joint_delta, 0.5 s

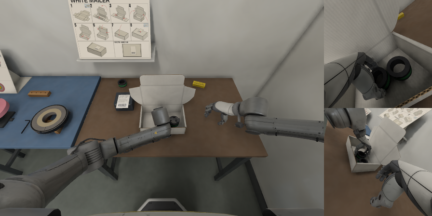R joints 41 72 -79 113 36 -20 34, 560 -279 140, 6 6 -100, 71 70 8, 59, tips 12 13 134, 24 88 135, 6 89 135, -12 89 131. L joints 34 13 -64 79 0 -70 75, 621 -7 29, -1 1 -100, -100 -2 1, 59, tips 13 -14 134, 25 -89 135, 6 -89 135, -11 -83 131. Torso joints 887. Base. Head 0 52. Camera 131 -2 779, 62 0 -79, 0 -100 0

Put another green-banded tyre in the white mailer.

R506505498506505498500501t500500500i500500500m500500500r500500500 L498499500495497507502485t501485499i499509500m500506500r500500500 B500500500 E500500
